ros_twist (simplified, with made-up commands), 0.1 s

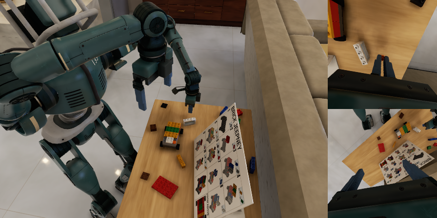R 416 15 505, 0 0 -100, 0 100 0, 110. L 324 419 50, 0 0 -100, -35 94 -1, 8. Base. Camera 723 -373 929, -42 58 -70, 83 56 -3

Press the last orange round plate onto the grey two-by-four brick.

right_twist: {linear: {x: 0.000, y: 0.000, z: 0.000}, angular: {x: 0.00, y: 0.00, z: 0.00}}
right_gripper: {position: 0.110}
left_twist: {linear: {x: -0.005, y: -0.208, z: 0.099}, angular: {x: 0.00, y: 0.00, z: 0.00}}
left_gripper: {position: 0.000}
cmd_vel: {linear: {x: 0.000, y: 0.000}, angular: {z: 0.00}}
